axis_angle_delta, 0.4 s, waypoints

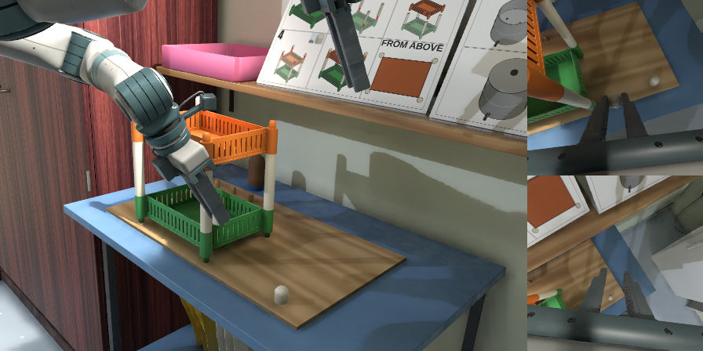R 548 -396 1164, 24 -30 -92, -78 -62 0, 31. L 459 -191 909, 47 -19 -86, -38 -93 0, 24. Base. Camera -186 -693 1275, 80 50 -34, 55 -84 4

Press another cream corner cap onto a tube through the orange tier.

right position: 0.0 0.0 0.0; rotation: 0.31 0.23 -0.92 0.1
left position: 0.0 2.9 13.6; rotation: 0.12 0.04 -0.99 3.3; gripper: 0.0
base: 0.0 0.0 0.0
